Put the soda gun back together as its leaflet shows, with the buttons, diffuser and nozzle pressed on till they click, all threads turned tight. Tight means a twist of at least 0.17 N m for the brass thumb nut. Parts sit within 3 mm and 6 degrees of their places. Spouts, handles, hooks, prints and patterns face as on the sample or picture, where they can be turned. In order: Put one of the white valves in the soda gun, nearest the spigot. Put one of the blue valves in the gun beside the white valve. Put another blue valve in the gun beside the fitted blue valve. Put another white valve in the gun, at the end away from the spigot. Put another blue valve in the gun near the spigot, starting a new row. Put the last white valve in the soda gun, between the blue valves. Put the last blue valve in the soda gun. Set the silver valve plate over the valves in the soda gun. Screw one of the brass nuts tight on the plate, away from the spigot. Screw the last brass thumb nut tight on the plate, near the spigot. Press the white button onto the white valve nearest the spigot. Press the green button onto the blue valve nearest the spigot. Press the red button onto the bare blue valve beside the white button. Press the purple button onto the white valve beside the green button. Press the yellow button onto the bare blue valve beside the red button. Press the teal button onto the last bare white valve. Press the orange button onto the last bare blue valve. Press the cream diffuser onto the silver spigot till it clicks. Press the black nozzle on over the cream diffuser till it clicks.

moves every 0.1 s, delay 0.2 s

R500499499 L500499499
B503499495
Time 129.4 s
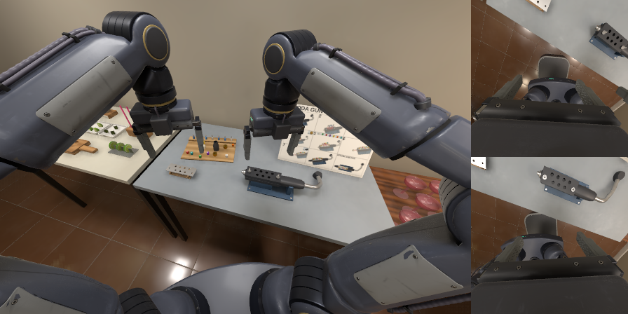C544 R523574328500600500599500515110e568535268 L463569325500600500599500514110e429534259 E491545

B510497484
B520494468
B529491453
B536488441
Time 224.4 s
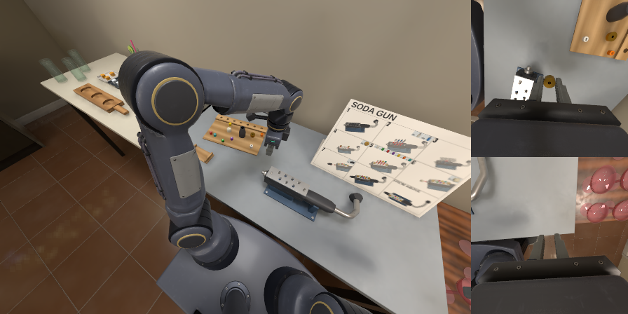C554 R627612238500600500584500445020e569538188 L537619340500600501525500597024e476531300 E533554

L530492458500481499500
L530493459499481499500
L528494461499482500500e521500481
L523500467500485500500e523500473
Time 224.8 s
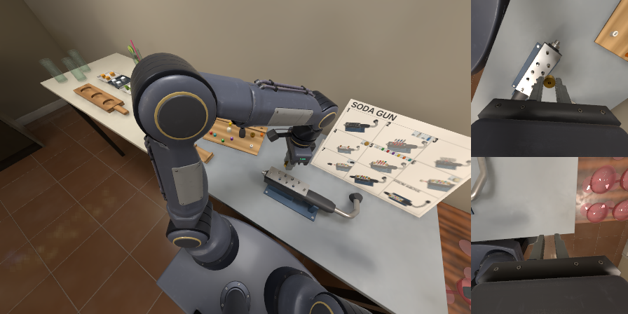C554 R627612238500600500584500445020e569538188 L550616321500600500497500600024e482530293 E533554

L517510475500490499500e523502470
L510515485500495499500e519503476
L504513493500498500500e513503486
L501508498e507502493
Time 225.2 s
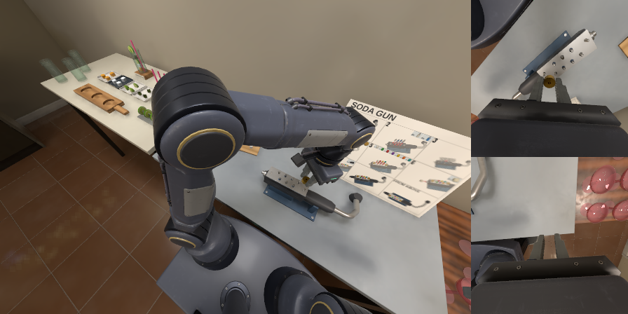C554 R627612238500600500584500445020e568538189 L559618309500600500478500597024e492531282 E533554

hold
L499500500
hold
hold
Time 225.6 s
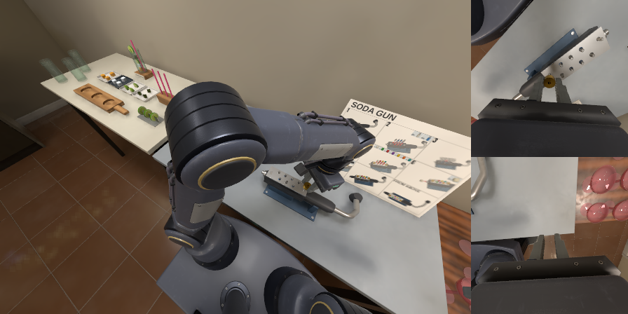C554 R627612238500600500584500445020e568538188 L560621307500600500477500597024e494532280 E533554

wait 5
L498500500
hold
L498499500
L498499500
hold
hold
L498502500
L498505499e503501495
L498507499e505501493
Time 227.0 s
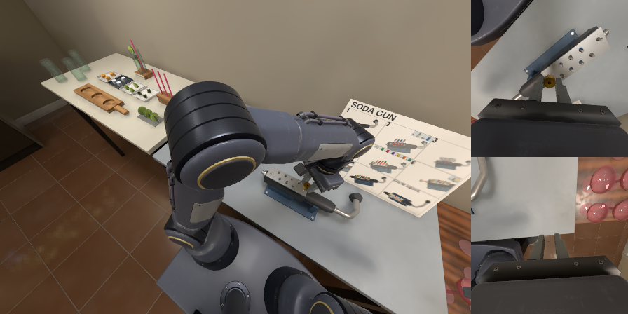C554 R627612238500600500584500445020e568538189 L560621308500600500477500597024e494532280 E533554

L498506500e505501493
L498506500e505502494
L498506500e505502494
hold
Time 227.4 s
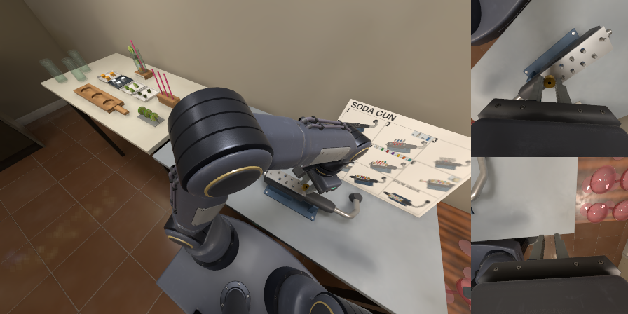C554 R627612238500600500584500445020e568538189 L560624307500600500477500597024e496533278 E533554

hold
hold
L498500500500511500500e502501496
L498500500500525500500
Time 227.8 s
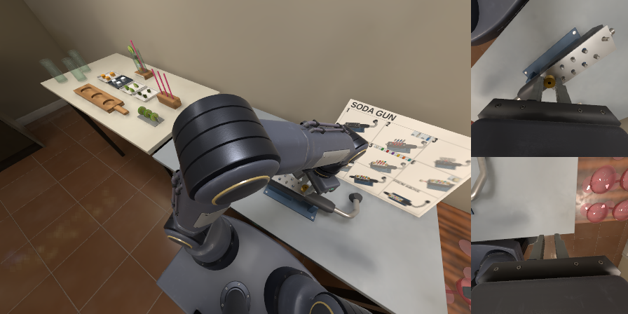C554 R627612238500600500584500445020e568538189 L560626308500600500477500597024e496533277 E533554

L498501500500539500500
L498501500500549500500
L498501500500554500500
L498501500500555500500
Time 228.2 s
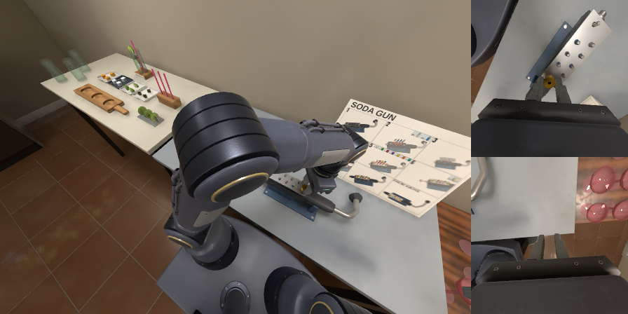C554 R627612238500600500584500445020e568538189 L560626308500600500520500598024e495532280 E533554

L498501500500555500500
L498501500500556500500
L498501500500555500500
L498501499500554500500
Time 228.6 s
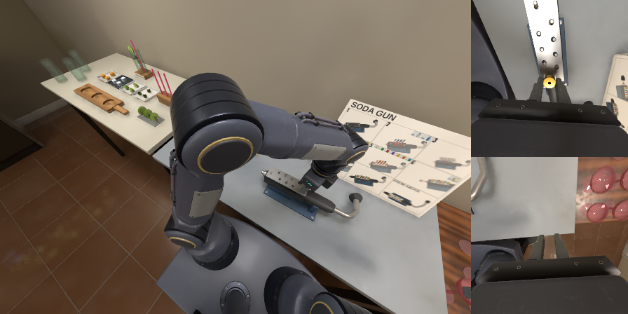C554 R627612238500600500584500445020e568538189 L560626308500600500586500551024e492532288 E533554

L498501499500555500500
L497501499500556500500
L497501499499556500500
L497501499499555500500
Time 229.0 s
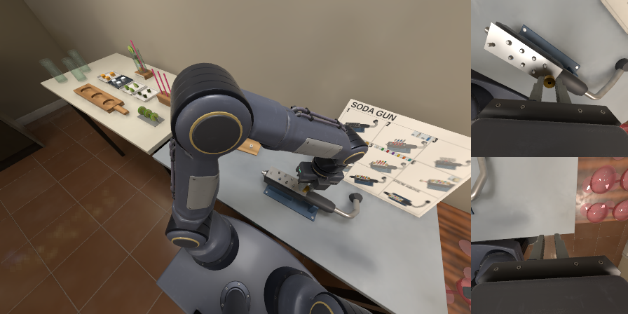C554 R627612238500600500584500445020e568538188 L560626307500600501596500471024e490532295 E533554

L497500499500556500500e498502511
L497501499500555500500
L497501499500555501500
L497501499500554501500
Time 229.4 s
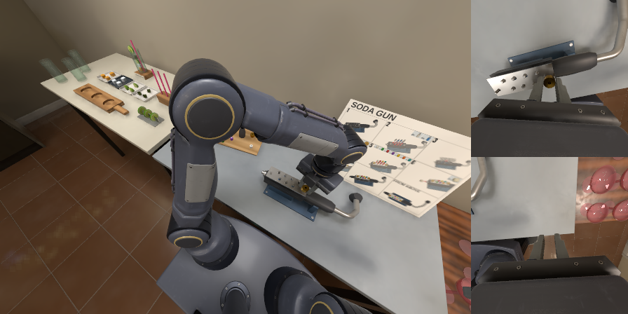C554 R627612238500600500584500445020e568538188 L560626307501600500543500410024e489533300 E533554

L497500499500556500500
L497500500500556500500
L497500500500554501500
L497500500500555501500
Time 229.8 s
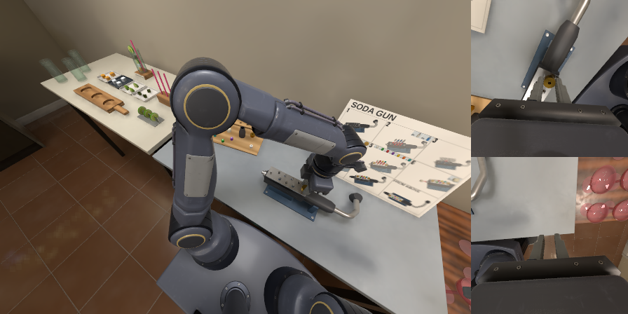C554 R627612238500600500584500445020e568538188 L560626307501600500463500407024e488535306 E533554

L497500499500556500500
L497500499500556500500
L497500500500556501500
L497500500500555500500
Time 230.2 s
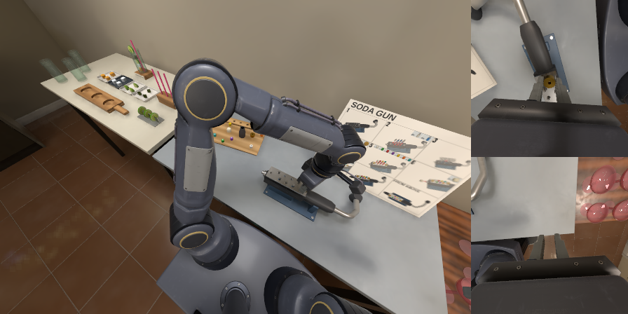C554 R627612238500600500584500445020e568538188 L560626307500600500406500465024e487537312 E533554

L497500500500554500500
L497500500500555501500
L497500500500556500500
L497500499500556500500
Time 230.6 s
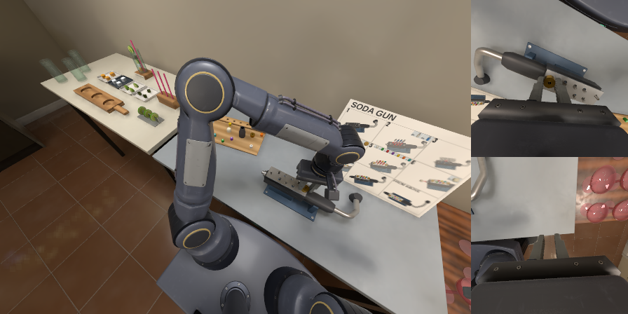C554 R627612238500600500584500445020e568538188 L560626307500600500410500544024e487540318 E533554

L497500500500556500500
L497500500500553501500
L498500500500543501500
L498500500500531500500
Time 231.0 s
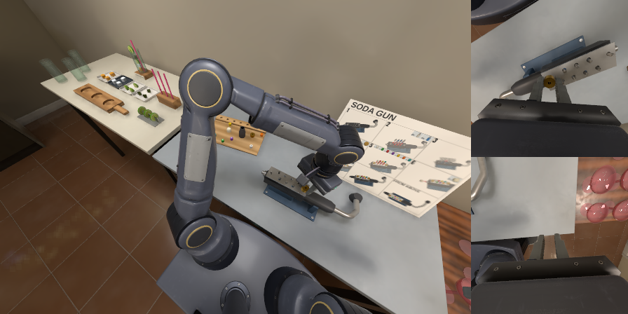C554 R627612238500600500584500445020e568538188 L560626307500600500473500596024e487543324 E533554

L498500500500517500500
L498500500500506500500
hold
hold
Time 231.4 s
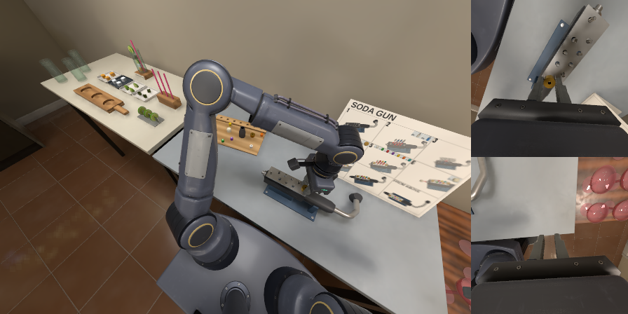C554 R627612238500600500584500445020e568538188 L560626307500600500512500599024e487545326 E533554

L497500500500499500510
hold
hold
hold
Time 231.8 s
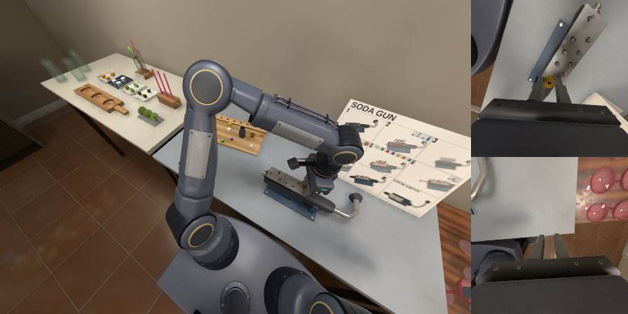C554 R627612238500600500584500445020e568538188 L560626307500600500512500599024e487545326 E533554

hold
L499500499500500500500
L499500499500498500500
L499499500500489500500
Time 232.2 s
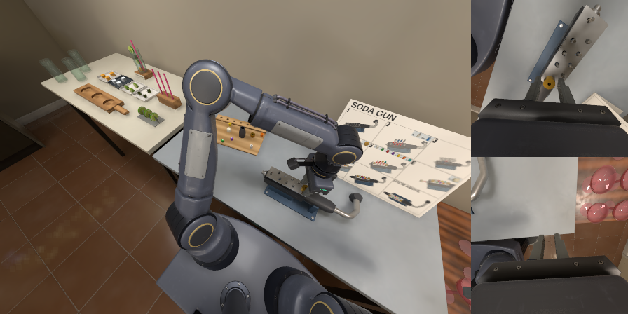C554 R627612238500600500584500445020e569538188 L560626307500600500512500599034e487545326 E533554

L499499500500476500500
L499499499500462500500
L499499499500451500500
L499499499501447500500
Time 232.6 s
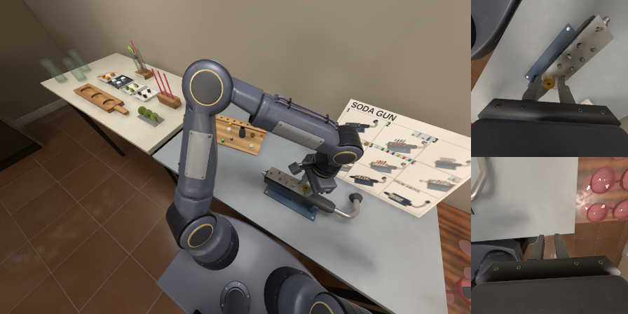C554 R627612238500600500584500445020e569538188 L560626307500600500477500597034e487543324 E533554

L499499499501444500500
L499499499500445500500
L498499500500444500500
L499499500500445500500
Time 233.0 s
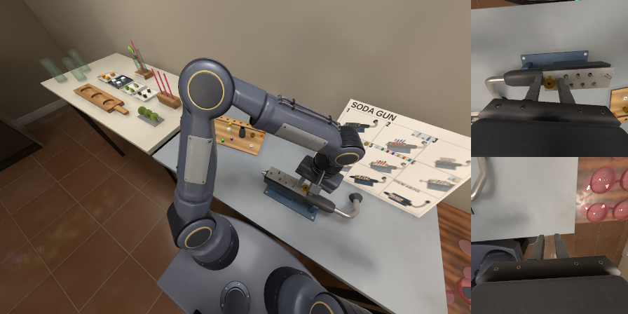C554 R627612238500600500584500445020e568538188 L560626307500600500413500549034e487540318 E533554

L499500500500444500500
L499500500500445500500
L498499500501446500500
L498499500501446500500
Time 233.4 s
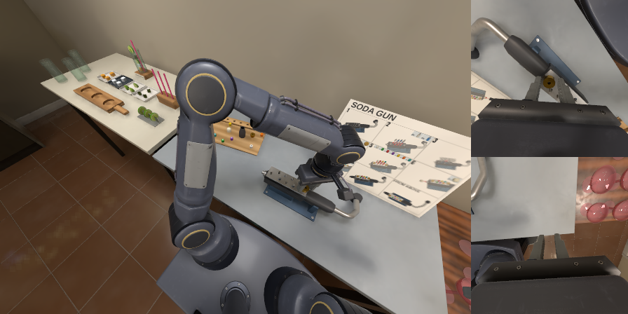C554 R627612238500600500584500445020e569538188 L560626307500600499405500468034e488537312 E533554

L499499499500446500500
L499500499500445500500
L499499500500444500500
L499499500500445500500
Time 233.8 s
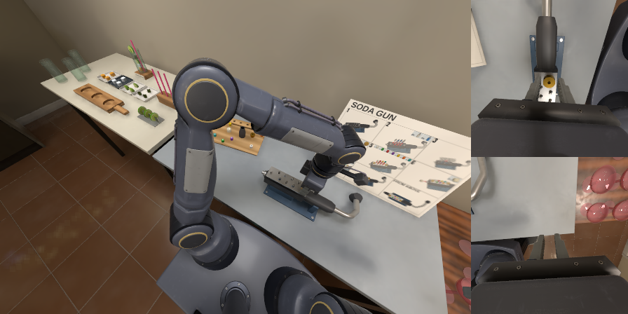C554 R627612238500600500584500445020e569538188 L560626307500600500460500409034e489535307 E533554

L499499500500444500500
L499500500500445500500
L498500500500445500500
L498499499500446500500
